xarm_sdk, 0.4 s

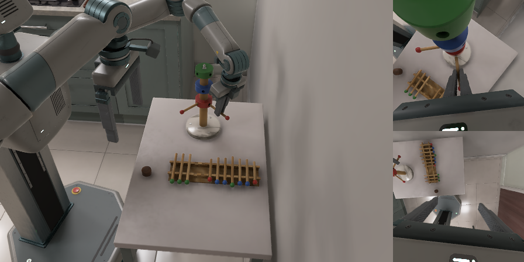R 499 -156 482, 0 0 -100, 0 -100 0, 128. L 621 310 150, -21 13 -97, 54 84 0, 8. Base. Camera 861 -749 1082, -22 69 -69, 95 30 0
right.set_servo_cartesian([498.5, -155.9, 482.4, 180.0, 0.1, 0.0])
right.set_gripper_position(850)
left.set_servo_cartesian([620.9, 310.1, 149.7, -179.9, -14.2, 147.1])
left.set_gripper_position(54)
base.move(0.0, 0.0, 0.0)

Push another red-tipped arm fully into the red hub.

right.set_servo_cartesian([498.3, -155.7, 482.5, 180.0, 0.1, 0.0])
left.set_servo_cartesian([612.1, 315.1, 149.5, -180.0, -14.5, 147.6])
left.set_gripper_position(1)
base.move(0.1, 0.2, 0.0)
